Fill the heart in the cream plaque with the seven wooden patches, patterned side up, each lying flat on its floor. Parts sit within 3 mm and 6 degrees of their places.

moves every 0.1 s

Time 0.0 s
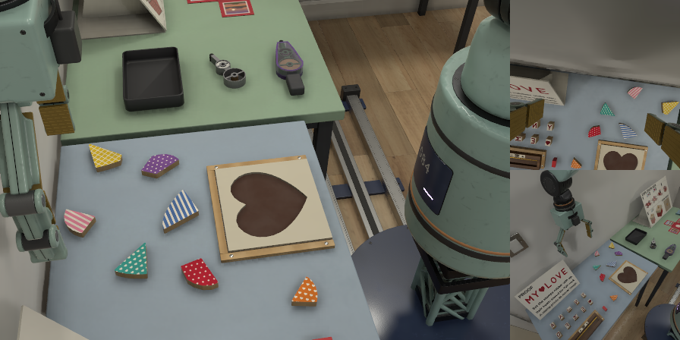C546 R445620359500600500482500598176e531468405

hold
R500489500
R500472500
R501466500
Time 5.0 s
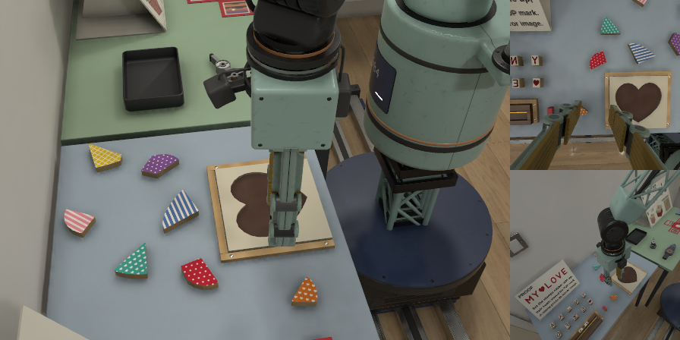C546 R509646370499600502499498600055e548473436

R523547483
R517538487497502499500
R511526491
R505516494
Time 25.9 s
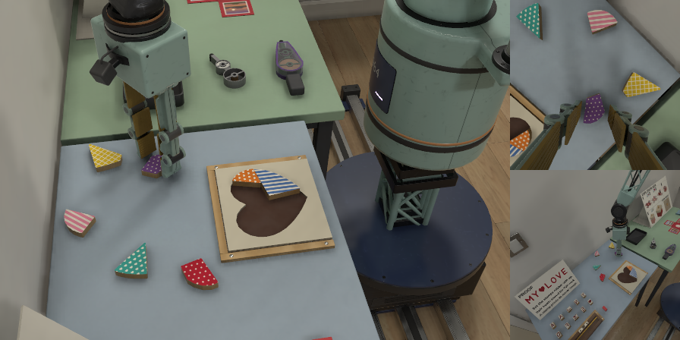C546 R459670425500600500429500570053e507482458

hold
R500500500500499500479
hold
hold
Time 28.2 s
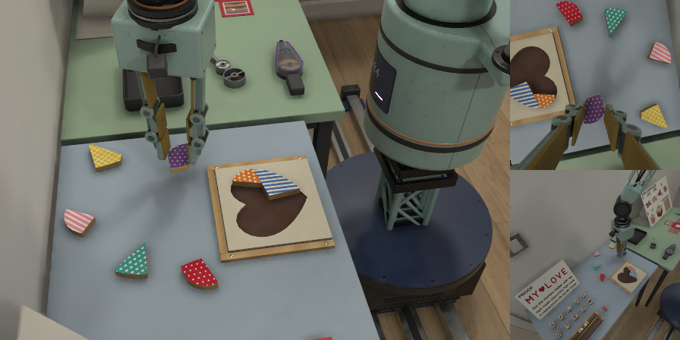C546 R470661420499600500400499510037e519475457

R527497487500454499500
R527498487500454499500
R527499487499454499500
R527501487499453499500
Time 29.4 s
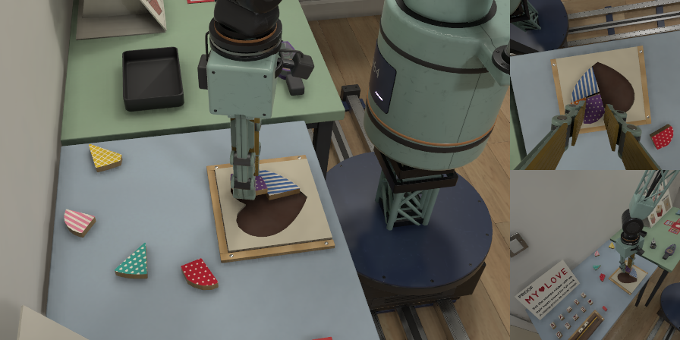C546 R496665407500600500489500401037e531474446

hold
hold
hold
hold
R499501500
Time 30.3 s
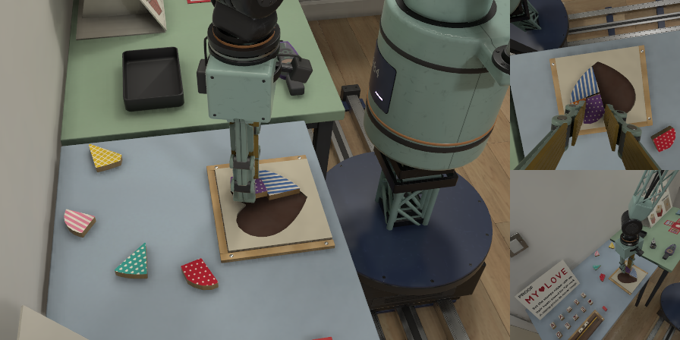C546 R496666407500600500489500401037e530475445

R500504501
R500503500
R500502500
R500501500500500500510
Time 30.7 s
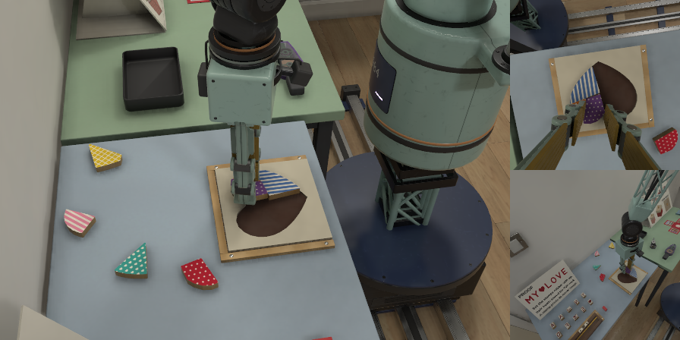C546 R496667407500600500489500401037e529476445

R500500500500500500507
R500500500
hold
hold
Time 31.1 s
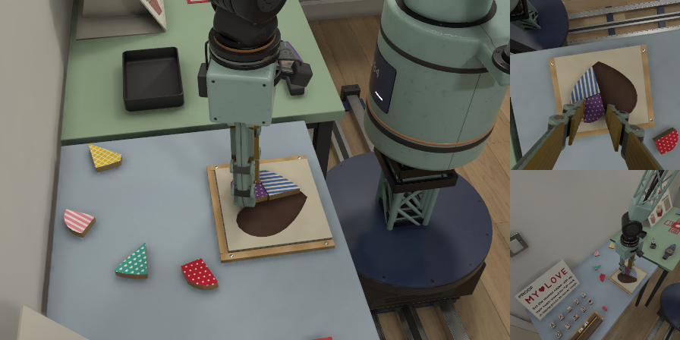C546 R496668407500600500489500401044e529476444

hold
R500495500
R500490499
R498484493500497500500
R494484484500493500500
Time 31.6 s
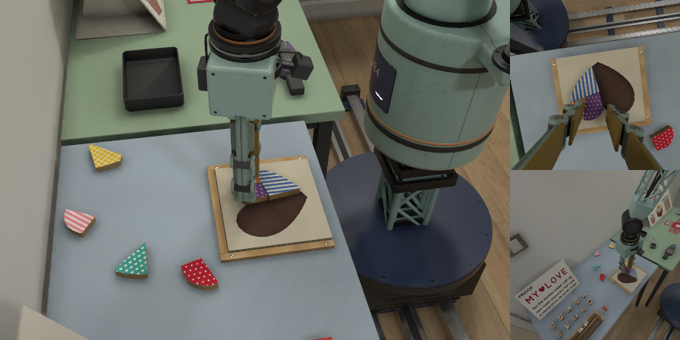C546 R496664406500600500491500400044e531474446

R488486471500487500500
R484490460500482500519
R481495451500479500500
R480499448499477500500
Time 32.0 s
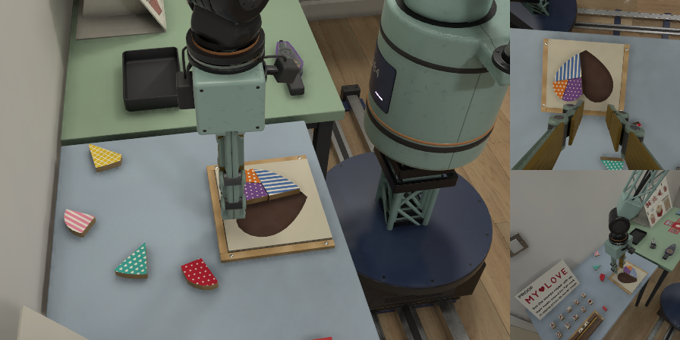C546 R490659391500600501514501401047e531477441

R480504450499478500500
R482509455499480500500
R486514465498485501500
R490516477498490501500
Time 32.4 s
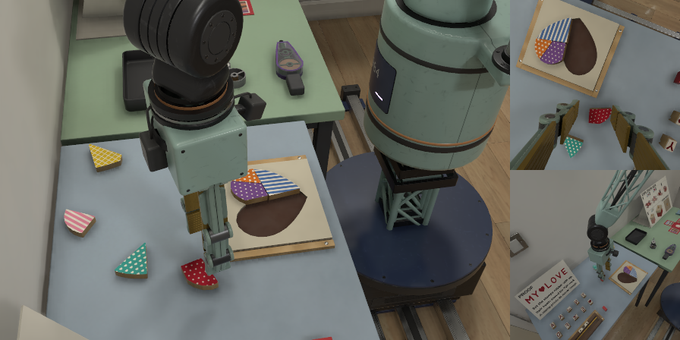C546 R483662373501600502542502409063e527486430

R495511489497495501500
R499505496
hold
R500500500499500501500
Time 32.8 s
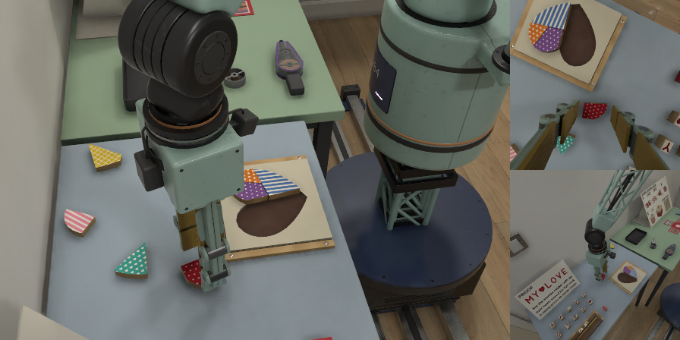C546 R482665370500600500546500411063e526488428

hold
hold
R500506500
R500511500
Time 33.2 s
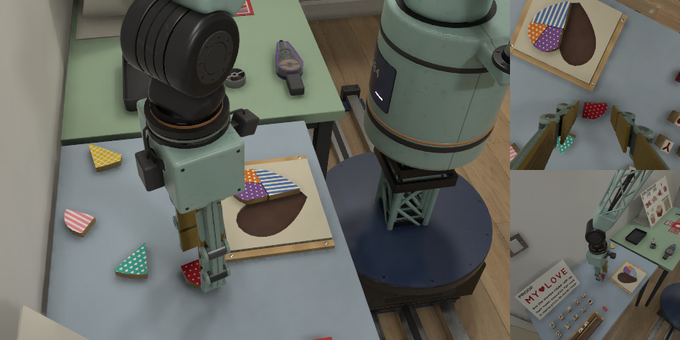C546 R481665370500600500546500411063e526488428

R500512500
R500508500
R500506500
R500506500
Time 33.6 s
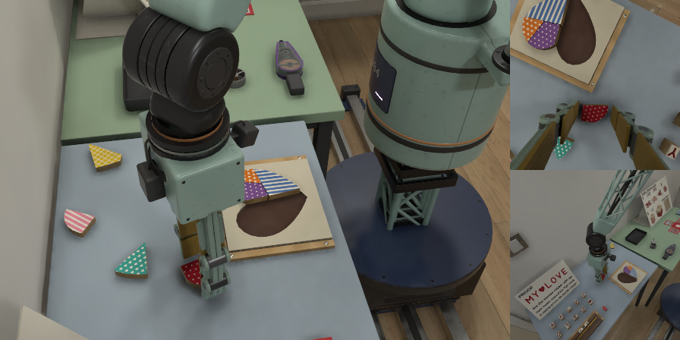C546 R481670370500600500546500411063e524491426

hold
R500502500
R500501500500500500480
hold
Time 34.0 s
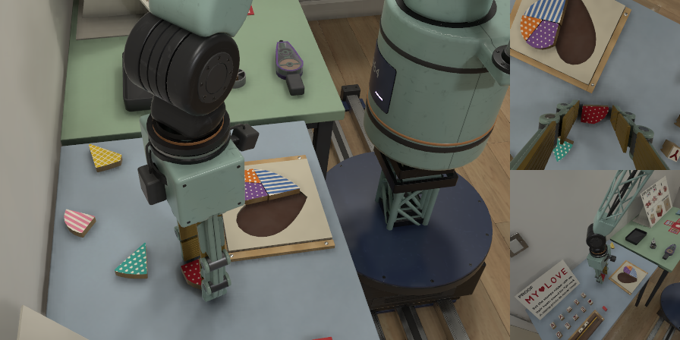C546 R481671370500600500546500411064e524491426

hold
hold
hold
hold
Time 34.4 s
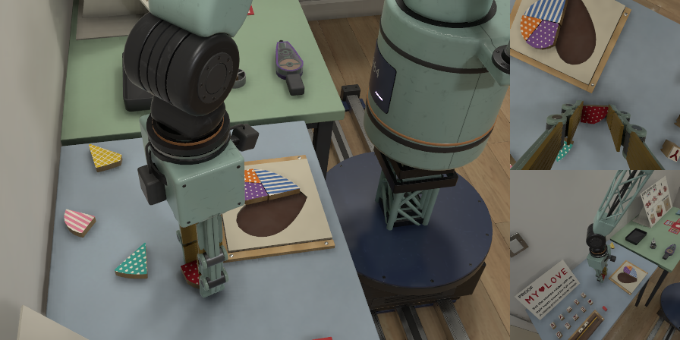C546 R481671370500600500546500411048e524491426

R500500500500500500493
R500500500500500500504
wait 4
R500495500
R500490500500501500500
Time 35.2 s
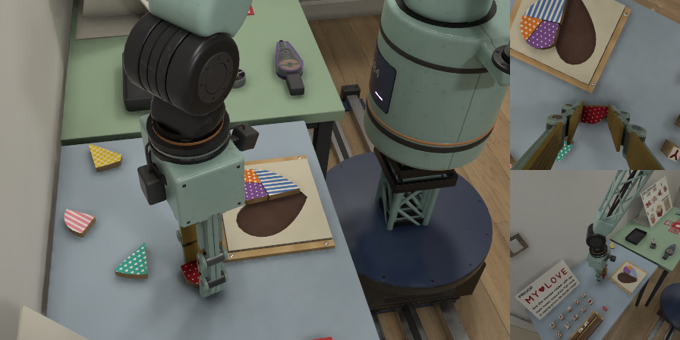C546 R481670370500600500546500411048e524491426

R502486503500506500500
R504485506500512500500
R508484511500521500500
R510486516500529500500
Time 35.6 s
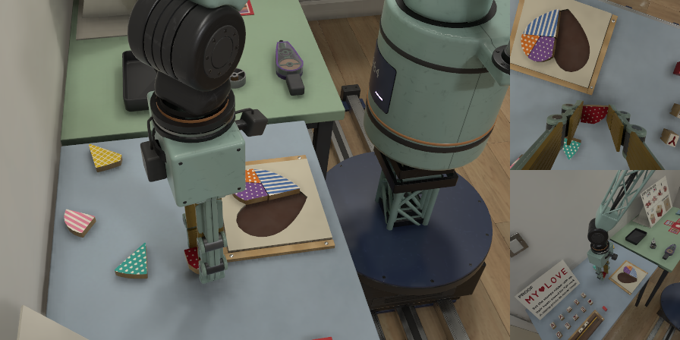C546 R483664372499600499530500404048e527486430

R513490520501536499500
R514493521501540499500
R514495522501541499500
R514497523501541499500
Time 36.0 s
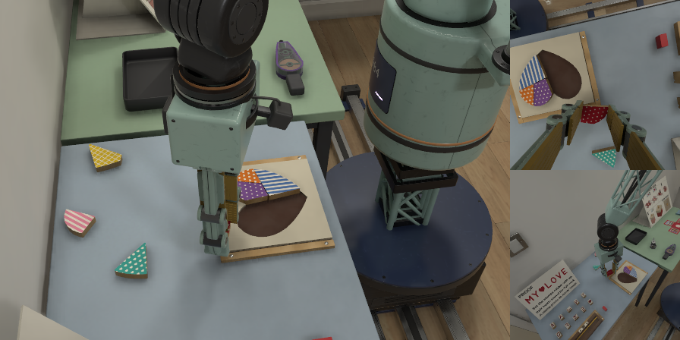C546 R489661381499600499474499403048e531480436

R514499523501542499500
R515501522501542499500
R514503522501540499500
R513506520501537499500
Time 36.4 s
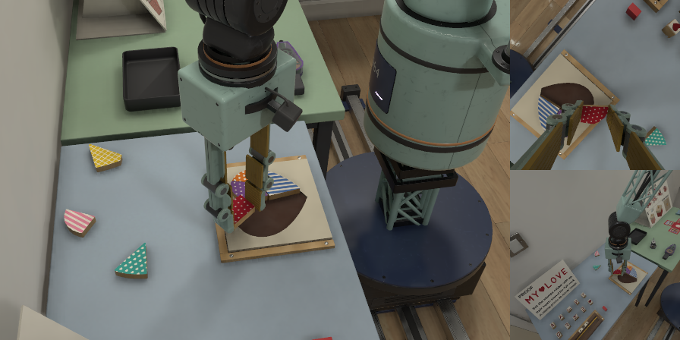C546 R495661390499600499424499435048e533476440

R511508518501533499500
R508510513501524499500
R505510508501514500500
R503506503501506500500
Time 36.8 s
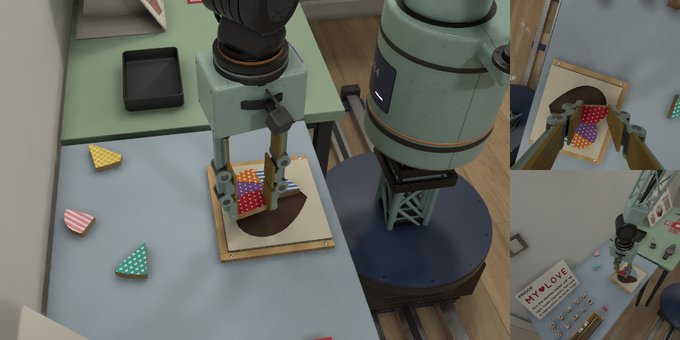C546 R498665396500600500406500467048e533476440

hold
hold
hold
hold
R500501500
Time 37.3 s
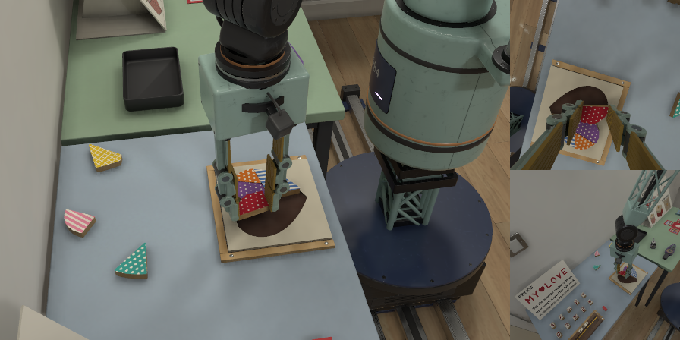C546 R498665396500600500405500468048e533477440

R500502500
R500504500
R500505501
R500505500
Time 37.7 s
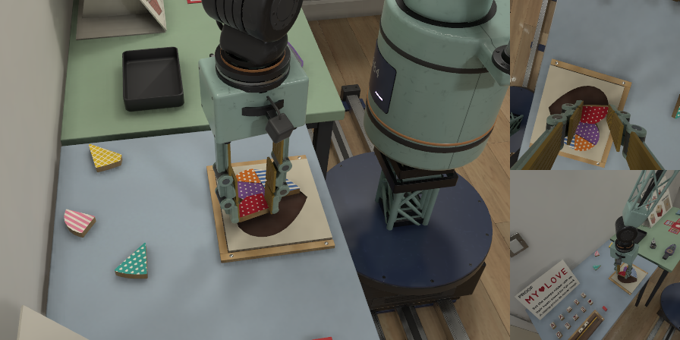C546 R498667396500600500405500468048e532477439

R500505500
R500504500
R500504501
R499503501
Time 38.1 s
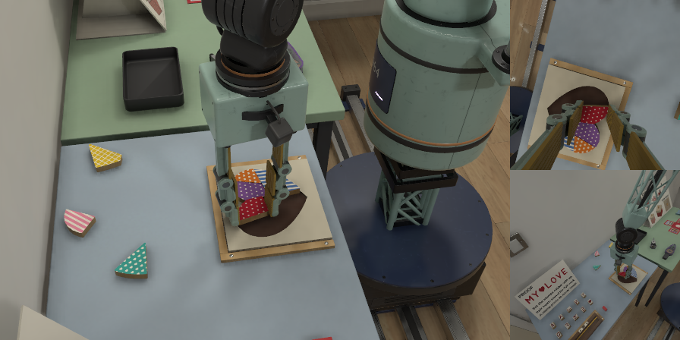C546 R498669397500600500405500468048e531479438

R499503500
hold
R500500500500501500510
R500500500500501500507
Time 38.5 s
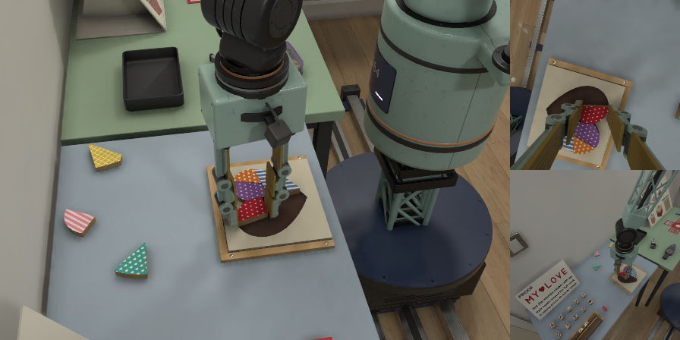C546 R498669397500600500405500469056e531479438

hold
R500500500
hold
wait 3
R500495500
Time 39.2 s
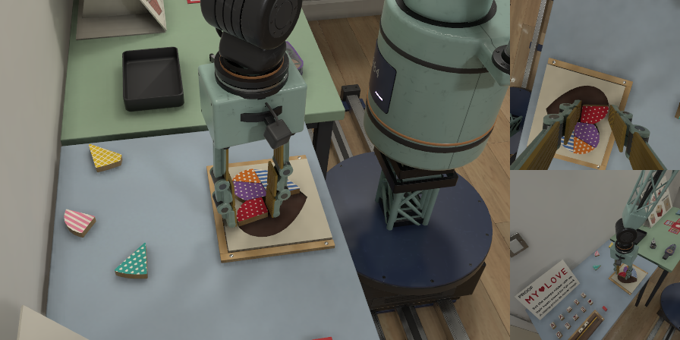C546 R498669397500600500405500469055e531479438

R499490499
R492483495500505500500
R481481489500512500500
R467483480500521500500
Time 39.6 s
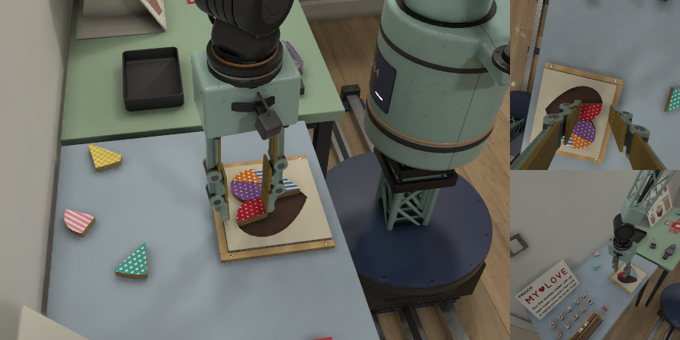C546 R495663394500600500403500477055e532477441

R455487472500529500500
R446493466500534500500
R442498464500537500500
R443504465499536501500
